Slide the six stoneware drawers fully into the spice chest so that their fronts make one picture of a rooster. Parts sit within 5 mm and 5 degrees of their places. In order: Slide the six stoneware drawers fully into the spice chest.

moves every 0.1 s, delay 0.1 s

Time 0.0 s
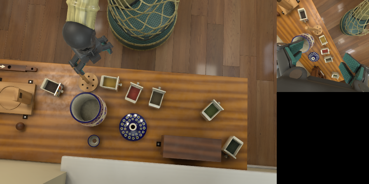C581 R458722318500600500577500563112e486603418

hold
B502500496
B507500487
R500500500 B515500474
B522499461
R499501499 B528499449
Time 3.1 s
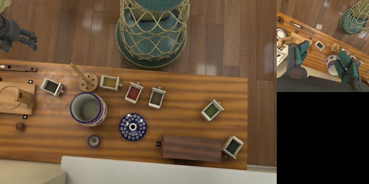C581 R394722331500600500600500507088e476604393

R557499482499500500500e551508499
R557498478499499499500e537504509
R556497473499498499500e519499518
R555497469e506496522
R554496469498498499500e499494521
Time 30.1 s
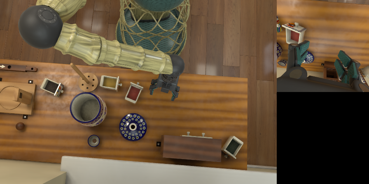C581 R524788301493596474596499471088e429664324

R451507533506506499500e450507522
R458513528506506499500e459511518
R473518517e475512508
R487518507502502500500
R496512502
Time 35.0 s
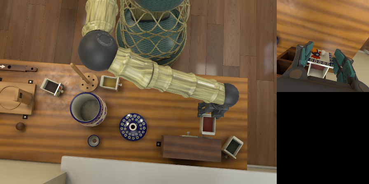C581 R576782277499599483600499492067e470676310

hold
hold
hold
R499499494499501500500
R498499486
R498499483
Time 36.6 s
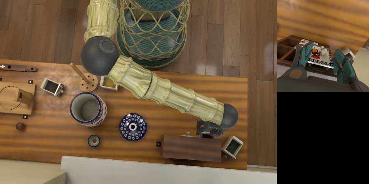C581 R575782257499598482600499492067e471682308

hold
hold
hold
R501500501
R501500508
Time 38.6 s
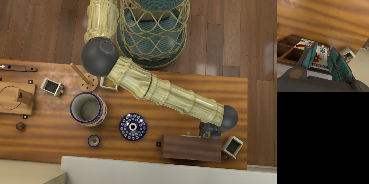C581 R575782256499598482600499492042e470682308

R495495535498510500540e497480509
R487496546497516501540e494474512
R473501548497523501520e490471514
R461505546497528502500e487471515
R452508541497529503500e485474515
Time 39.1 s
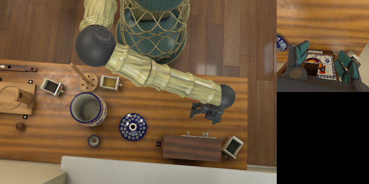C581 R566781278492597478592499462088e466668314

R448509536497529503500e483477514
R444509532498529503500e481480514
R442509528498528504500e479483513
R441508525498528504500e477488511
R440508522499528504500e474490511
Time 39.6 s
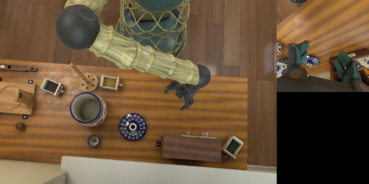C581 R539786294478595480564499423088e457658321

R438509521500527505500e473492511
R439509520500526505500e472495510
R439508519500527505500e470496510
R441509519500526505500e482487515
R450510517500522504500e519466522
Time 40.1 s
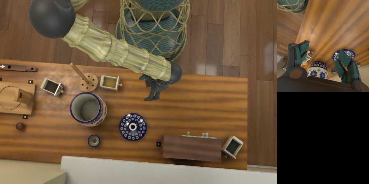C581 R506791305464593493518500402088e441654327

R460509514501518504500e548456524
R470509510501515504500e551467518
R478512505500510502500e541484508
R485512502500506501500e528494502
R494506501e513499500
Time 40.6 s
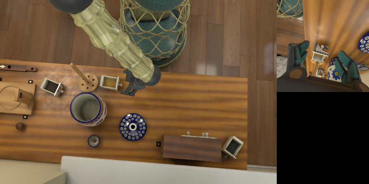C581 R485797312459591506486500401088e458639336

Re504500500
hold
hold
hold
R500500500
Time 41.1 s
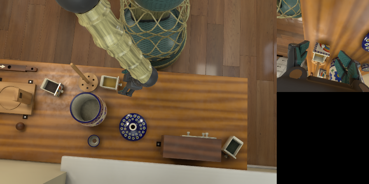C581 R483799312459591507484500401088e462638336

hold
hold
R496509501e512502497
R492520502e525505493
R489527503e534509490
R488529503e537512489
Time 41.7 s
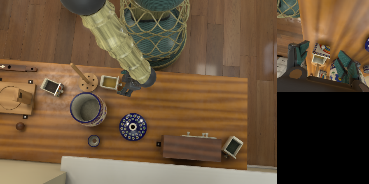C581 R481803312458591507484500401088e467640334

R490524502e531512491
R494515501500500500460e522508495
R497508501500500500460e517504498
R499503501499500500460e514500501
R500500501499500500460e508499502
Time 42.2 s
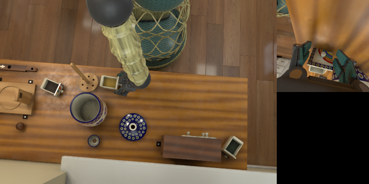C581 R477814313458591507484501401067e482645330

R500500500500500500490e503500501
R500500500500500500490e501500500
R500500500500500500490e501500500
hold
hold
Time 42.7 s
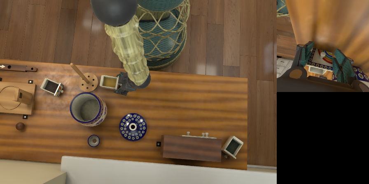C581 R477814313458591507484500401067e484645331

hold
R501490500500497500500e509491509
R502479499500493500500e519481520
R510469496500487500500e528473531
R519464493500480501500e523471535
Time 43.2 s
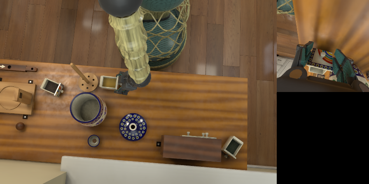C581 R478808313459591504492500400067e487640335

R529467488500474501500e515476530
R536474483500470501500e512482524
R541481482500470501500e512488519
R544483481500470500500e502492512
R545485480500470500500e498494507
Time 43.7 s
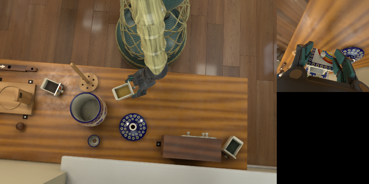C581 R496794305461590482543501410067e497629350

R546487480500469500500e501496505
R547490480500469500500e504498504
R550490479499469499500e504500502
R550491479499470499500e502502498
R549492479500470500500e499504494
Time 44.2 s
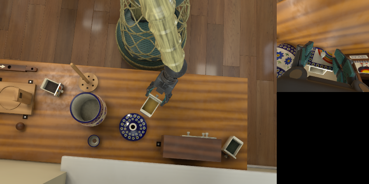C581 R523787294478591464586501450067e497627353

R544493476500472500500e495506491
R536494475499476499500e491508488
R522496477499483499500e489507488
R509498480500490499500
R502499488
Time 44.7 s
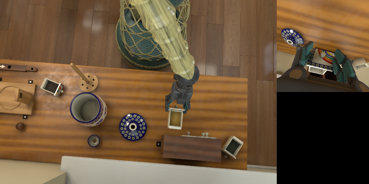C581 R542784282495591458600501491067e493631347

R500499496499499500500
hold
hold
R500500500
hold
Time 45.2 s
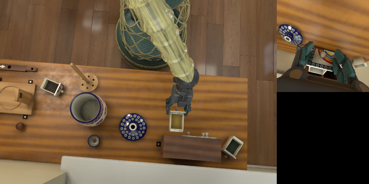C581 R542784280496591458600501493067e492632346

hold
hold
hold
R499499494499500499500
R497500489
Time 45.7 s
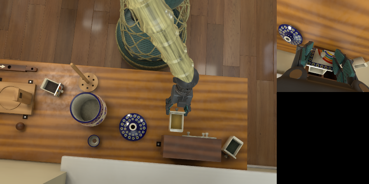C581 R542784279497591458600500493067e492632345

R497500487
R498499486
R499498484
R499499482e491508490
R499500479
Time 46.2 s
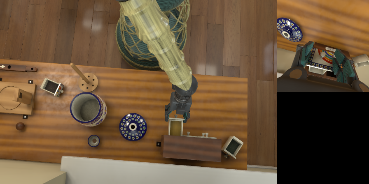C581 R541784271497590457600500493067e489634342

R498500477
R498498479
R499498484
R500499492
R500499497
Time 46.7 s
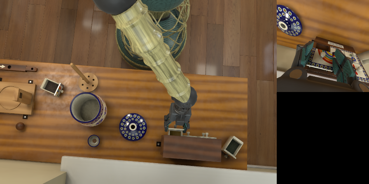C581 R540784261497590458600500493067e484639336

hold
hold
R500500501500500500514
hold
hold
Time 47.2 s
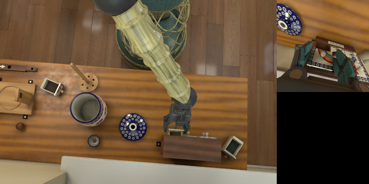C581 R540785261497590457600500493080e484640336

hold
R500500501
R501500508e501497503
R502499515e504494506
R501499513
R501500507
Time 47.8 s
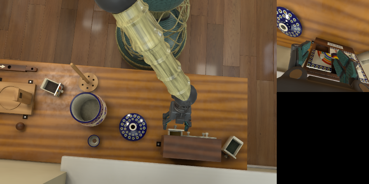C581 R540784264497590457600500493082e485638337

hold
R500500500
R500499501500500500461
hold
R500500501
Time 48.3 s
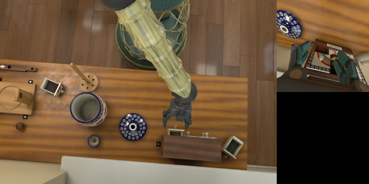C581 R540784266497590457600500493080e486637338

hold
hold
hold
hold
R500500496
R499500492
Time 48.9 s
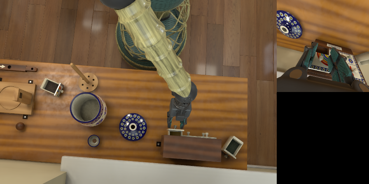C581 R540784266497590457600500493042e486637338

R499500488
R499500485
R499500488
R500500492
R500500497
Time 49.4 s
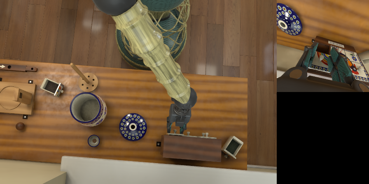C581 R540784260497590457600500493042e484640335

hold
hold
R499495507500499500500e494495504
R495491517500498500540e491488511
R483486527501503500540e488481518
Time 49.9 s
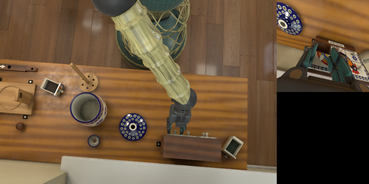C581 R539783261498591458600500494043e481638337

R470482530502510500540
R455483524504519499520
R443486516505526499500e466486516
R438487513505529498500e462490513
R437487512505531498500e462490514
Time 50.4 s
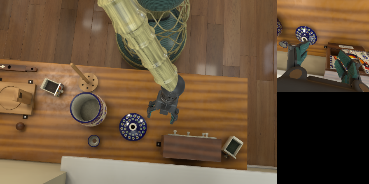C581 R520775273489592463595499469088e471629346

R438486513505531498500e463492514
R439487512505531498500e462493516
R438487512504531497500e462494517
R438487512503531497500e462494519
R438486512503531497500e463495520
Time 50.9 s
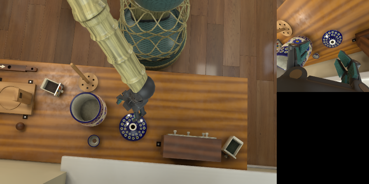C581 R486768279478596481562499422088e450624355

R438487513503531496500e463497522
R438487512502531496500e464497523
R438487512502531496500e465498524
R439489513501530496500e466499524
R438493514500529496500e467501525
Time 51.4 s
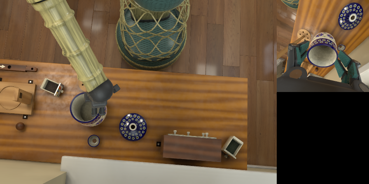C581 R452761285480598498509499400088e429622367

R439500515500527496500e469503522
R441508517500525496500e470506519
R444519518499521496500e471509514
R450530519498516497500e471513509
R459540520498509497500
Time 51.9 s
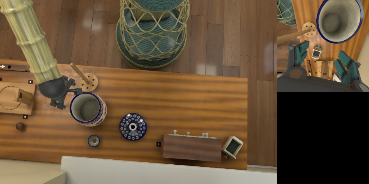C581 R420764294491599504461500408088e410625379

R468547520499503497500
R479550517499498499500e482520486
R489546512499495500500e487519482
R496535508499495500500e493515483
R499524505500495500500
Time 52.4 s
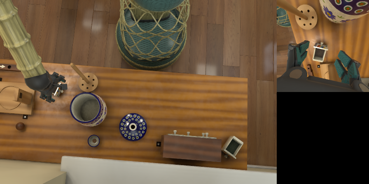C581 R404789303495600503457500410088e397636375

R500511503
R501502501
hold
hold
hold
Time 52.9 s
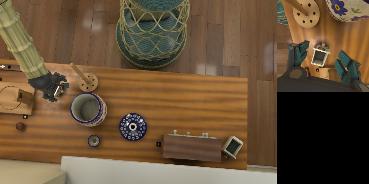C581 R404795304495600502461500408088e396639371

R501510500
R502520501
R502527501e502513480
R501529501e501515478
R500524501e501513482
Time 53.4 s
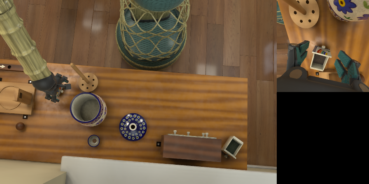C581 R404803304495600503461501408088e397642365

R500516501499500500460
R500508501499500500460
R501502501500500500460
R501500500500500500460
R500500500500500500490
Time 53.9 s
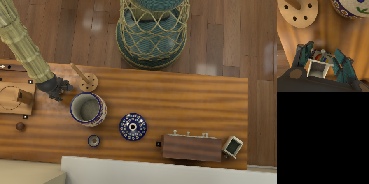C581 R404811305495600502461500408067e398646359

R500500500500500500490
R500500500500500500490
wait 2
R499490501500498500500
R498478501500496500500e493490520
R497463501500494500500e490484533
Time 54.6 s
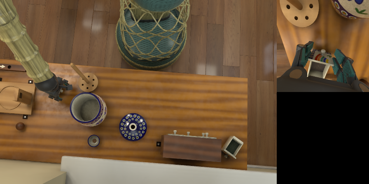C581 R403808305496600502463500407067e398646360

R496452501500493501500e490480541
R501444498501492501500e494479543
R509441494501492500500e500479538
R521444489501495500500e508480526
R531448484500497501500e515481515
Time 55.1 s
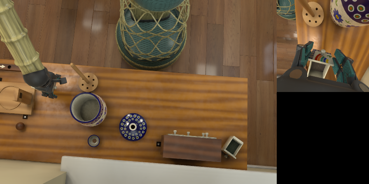C581 R405781303496600501476500403067e394635381

R536451482500497501500e519483508
R538451481e519484506
R539454482500497500500e519486503
R542457482500495500500e519488500
R548463483500491500500e519491495
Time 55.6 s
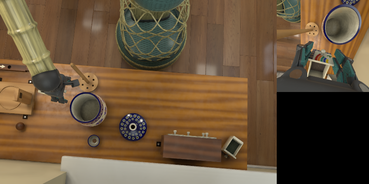C581 R425755294495600501481500402067e403626387

R554470484500487499500e519493490
R557482486500484499500e518496484
R560493488500480500500e517500478
R561505492500476500500e516504473
R561514494500474499500e516507470
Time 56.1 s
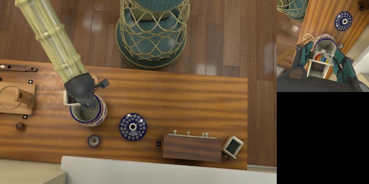C581 R455744287494600499512500401067e414622381

R559522496500473499500e516509467
R557526498500473499500e518511465
R557528499499472499500e520512464
R558528499499472499500e522514463
R558528500500472500500e525516462
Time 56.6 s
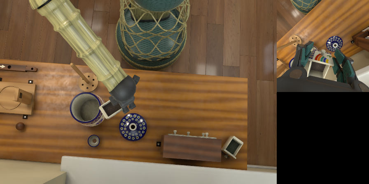C581 R487757286496600497559500420067e424627363

R557529499500472500500e527518462
R556529499499472499500e529519463
R556528499499472499500e530520464
R557528499500472499500e533523465
R557529499500473499500e534525466
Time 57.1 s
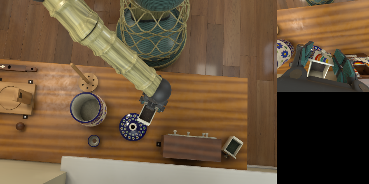C581 R517772285498600495592500461067e440637342

R552531497499476499500e533526468
R544532495499480499500e532527470
R530533491500489499500e526526475
R517532488e521522480
R508527488e514517486
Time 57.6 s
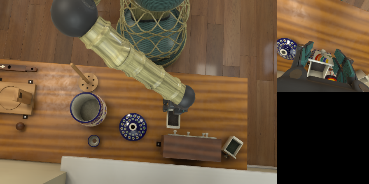C581 R540789282500600496600500494067e458651326

R503520491499501499500e510512491
R501510495e505506496
R500502499499501500500e502501499
hold
hold
